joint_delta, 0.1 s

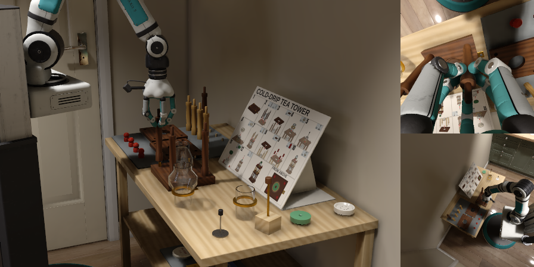R joints 32 13 138 0 29 -35, 357 -187 180, 0 0 -100, 100 6 0, 16, tips 0 -15 144, 15 -5 145, 10 14 145, -10 13 145, -15 -4 145. Torso joints 682. Base. Camera -603 -1648 715, 58 75 -31, 79 -61 0

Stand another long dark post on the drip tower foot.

R500509499500492500504t500526481i463511468m478469468r523469467l535512469 B500500500
